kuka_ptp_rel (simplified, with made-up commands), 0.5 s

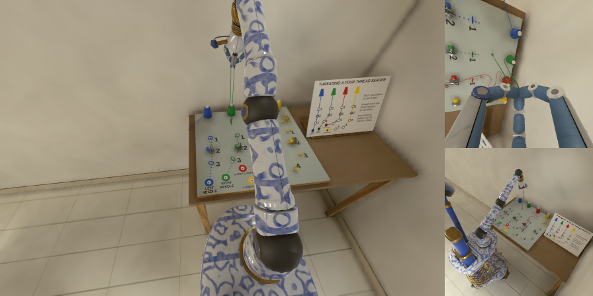R joints 1 51 14 10 -11 95 18, 710 17 1149, 42 4 -91, 88 -28 39, 0, tips 0 -6 135, 5 4 135, -6 4 135. Torso joints 438. Base. Head -6 51. Camera 15 142 1456, 62 -7 -78, -11 -99 0

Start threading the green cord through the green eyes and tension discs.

PTP_REL {A1 1.06, A2 -4.00, A3 -1.08, A4 8.30, A5 1.78, A6 -4.16, A7 0.51}
GRIP(0.2)
